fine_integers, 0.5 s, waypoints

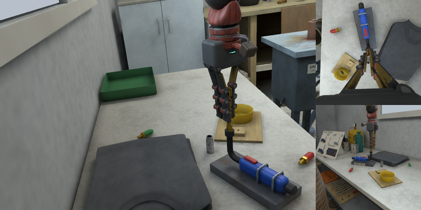R 685 -75 946, 0 0 -100, 100 -2 0, 7. Camera 1091 444 1264, -37 -84 -40, -89 45 -12
68547,-7453,94627,-22397,-22023,17,698

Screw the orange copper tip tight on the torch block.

67950,-7145,94647,-29996,-9354,18,15
